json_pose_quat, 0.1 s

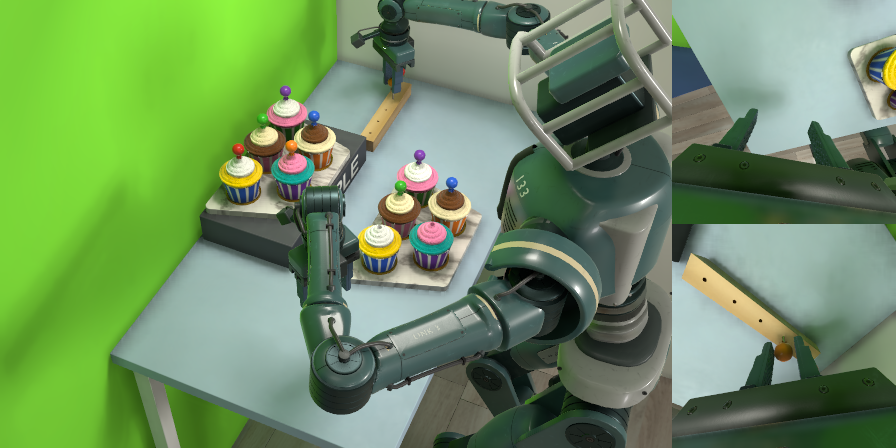R 556 -483 77, 0 1 -100, 79 -61 -1, 29. L 393 215 166, 0 1 -100, -51 -86 0, 71. Base. Camera -69 1121 1381, 30 -63 -72, -91 -42 -2
{"right": {"position": [0.556, -0.483, 0.077], "rotation": [0.003, -0.899, -0.439, -0.001], "gripper": 0.029}, "left": {"position": [0.393, 0.215, 0.166], "rotation": [0.002, -0.965, 0.264, 0.002], "gripper": 0.071}, "base": [0.000, 0.000, 0.000]}

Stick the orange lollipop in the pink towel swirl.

{"right": {"position": [0.557, -0.483, 0.077], "gripper": 0.018}}
